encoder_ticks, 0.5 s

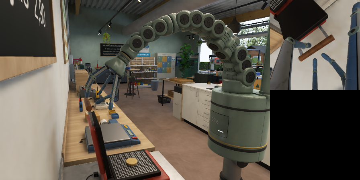R joints 0 17 2 14 1 10 -4, 793 -22 1334, 64 0 -77, 77 0 64, 44, tips 0 -29 191, 138 -45 166, 16 23 191, -16 23 191, -138 -45 166. Torso joints 434. Camera 862 722 1500, -32 -93 -18, -95 32 1
2052,2241,2068,2213,2058,2166,1999,44,0,-29,191,138,-45,166,16,23,191,-16,23,191,-138,-45,166,434

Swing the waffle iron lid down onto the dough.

2049,2271,2064,2187,2059,2171,2005,26,0,-21,191,139,-45,165,11,15,191,-11,15,191,-139,-45,166,434
